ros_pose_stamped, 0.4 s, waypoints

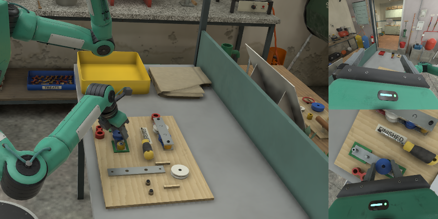R 568 70 885, 26 41 -88, 85 -53 0, 44. L 522 144 1378, 68 -73 -7, -73 -65 -22, 110. Camera 788 -1147 1665, -5 88 -48, 99 12 11
right_pose: {position: {x: 0.5678, y: 0.0700, z: 0.8854}, orientation: {x: -0.846, y: -0.471, z: -0.219, w: 0.121}}
right_gripper: {position: 0.0441}
left_pose: {position: {x: 0.5215, y: 0.1437, z: 1.3779}, orientation: {x: 0.633, y: -0.366, z: 0.651, w: 0.202}}
left_gripper: {position: 0.1100}

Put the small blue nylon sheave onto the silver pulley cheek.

right_pose: {position: {x: 0.5678, y: 0.0705, z: 0.8749}, orientation: {x: -0.846, y: -0.471, z: -0.219, w: 0.121}}
right_gripper: {position: 0.0343}
left_pose: {position: {x: 0.5215, y: 0.1437, z: 1.3779}, orientation: {x: 0.633, y: -0.367, z: 0.651, w: 0.201}}
